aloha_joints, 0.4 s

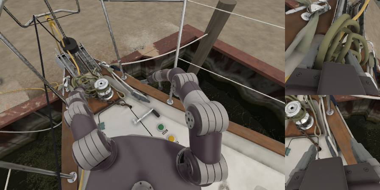R joints -14 45 46 44 75 26 -101, 632 48 363, 44 53 -72, 77 -64 0, 94. L joints 43 97 11 31 -19 -18 44, 582 646 216, 68 50 -53, 72 -55 42, 71. Torso joints 195. Camera 15 14 1059, 55 6 -83, 12 -99 0
[0.751, 1.690, 0.189, 0.537, -0.340, -0.306, 0.776, 0.76, -0.240, 0.782, 0.807, 0.770, 1.310, 0.446, -1.769, 1.00, 0.195]

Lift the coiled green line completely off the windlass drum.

[0.753, 1.663, 0.208, 0.562, -0.343, -0.325, 0.784, 0.90, -0.240, 0.781, 0.808, 0.769, 1.311, 0.446, -1.770, 1.00, 0.195]
